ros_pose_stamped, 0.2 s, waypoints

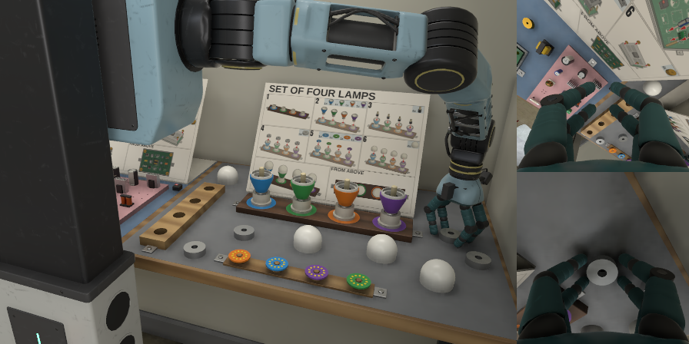R 363 -601 15, 0 0 -100, -64 -77 0, 42, tips 19 -29 131, 19 29 131, -19 29 131, -19 -29 131. L 398 147 202, 1 0 -100, 70 -71 0, 19, tips 19 18 131, 19 -18 131, -19 -18 131, -19 18 131. Base. Camera -517 -469 469, 87 31 -38, 33 -94 1
right_pose: {position: {x: 0.3628, y: -0.6009, z: 0.0152}, orientation: {x: 0.940, y: -0.341, z: -0.001, w: 0.000}}
right_gripper: {position: 0.0419}
right_thumb: {thumb_x: 0.0188, thumb_y: -0.0287, thumb_z: 0.1312}
right_index: {index_x: 0.0186, index_y: 0.0293, index_z: 0.1312}
right_middle: {middle_x: -0.0186, middle_y: 0.0293, middle_z: 0.1313}
right_ring: {ring_x: -0.0186, ring_y: -0.0287, ring_z: 0.1311}
left_pose: {position: {x: 0.3981, y: 0.1469, z: 0.2023}, orientation: {x: -0.925, y: -0.380, z: -0.003, w: 0.000}}
left_gripper: {position: 0.0194}
left_thumb: {thumb_x: 0.0186, thumb_y: 0.0178, thumb_z: 0.1314}
left_index: {index_x: 0.0186, index_y: -0.0178, index_z: 0.1308}
left_middle: {middle_x: -0.0186, middle_y: -0.0177, middle_z: 0.1311}
left_ring: {ring_x: -0.0186, ring_y: 0.0178, ring_z: 0.1308}
base: {forward: 0.0000, left: 0.0000, turn_left: 0.000}

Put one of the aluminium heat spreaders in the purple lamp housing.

right_pose: {position: {x: 0.3628, y: -0.6007, z: 0.0169}, orientation: {x: 0.940, y: -0.341, z: -0.002, w: 0.000}}
right_gripper: {position: 0.0111}
right_thumb: {thumb_x: 0.0188, thumb_y: -0.0125, thumb_z: 0.1283}
right_index: {index_x: 0.0186, index_y: 0.0083, index_z: 0.1268}
right_middle: {middle_x: -0.0186, middle_y: 0.0074, middle_z: 0.1265}
right_ring: {ring_x: -0.0186, ring_y: -0.0076, ring_z: 0.1268}
left_pose: {position: {x: 0.3977, y: 0.1474, z: 0.2026}, orientation: {x: -0.925, y: -0.380, z: -0.003, w: 0.000}}
left_gripper: {position: 0.0192}
left_index: {index_x: 0.0186, index_y: -0.0176, index_z: 0.1307}
left_middle: {middle_x: -0.0186, middle_y: -0.0179, middle_z: 0.1305}
left_ring: {ring_x: -0.0186, ring_y: 0.0179, ring_z: 0.1308}
base: {forward: 0.0000, left: 0.0001, turn_left: 0.000}
